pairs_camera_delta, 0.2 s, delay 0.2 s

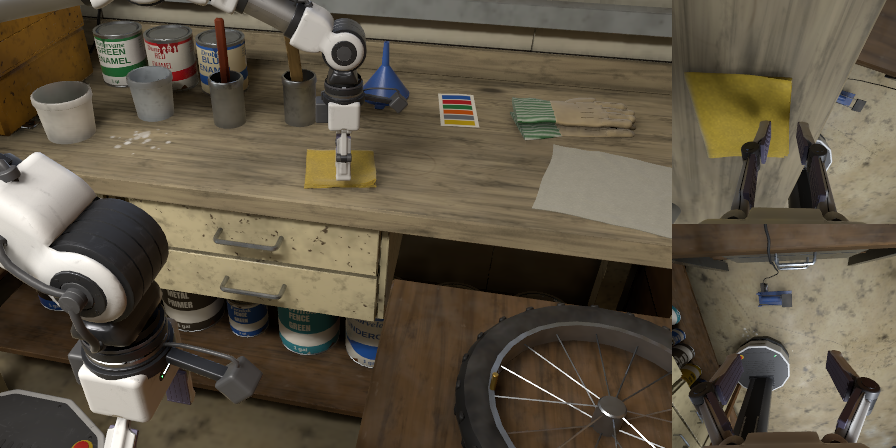R -162 201 570, 0 81 59, -22 58 -79, 96. L 13 -102 1116, 0 82 57, 2 57 -82, 32. Camera 619, 0 -81 -59

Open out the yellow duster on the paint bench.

R: position x=+0 y=+0 z=+0 rotation rx=+0.0 ry=+0.0 rz=+0.0 | L: position x=+1 y=+8 z=+6 rotation rx=-0.2 ry=-0.1 rz=-0.1 grip=+3
